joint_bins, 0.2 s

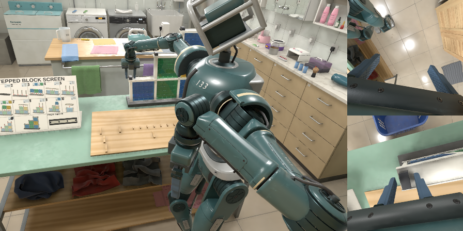R joints 38 94 -59 60 -85 68 56, 282 -758 203, 0 -18 -98, -100 -3 0, 40. L joints 124 89 -94 144 -65 106 -156, 238 303 373, 0 -1 -100, 57 82 -1, 110. Torso joints 481. Base. Camera 408 738 855, -24 -81 -53, -97 24 7

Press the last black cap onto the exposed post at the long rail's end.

131 131 135 130 125 137 128 93 128 128 128 128 128 128 128 255 128 128 128 128
